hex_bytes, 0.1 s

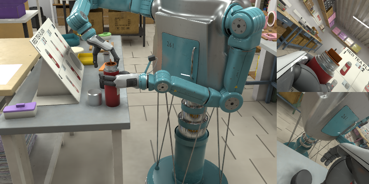R -144 431 1163, -1 100 -1, 99 1 -17, 67, tips 15 6 124, 22 87 125, 4 88 126. L -127 418 1029, -78 1 63, 63 1 78, 18, tips 15 -32 123, 21 -71 123, 4 -59 123. Base. Camera 537, 0 43 90, 100 0 0

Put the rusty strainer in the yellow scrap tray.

75684371E8037FC77B4DA800800800800800800800800800800800800800800800F64800800800800800800800800800800800800
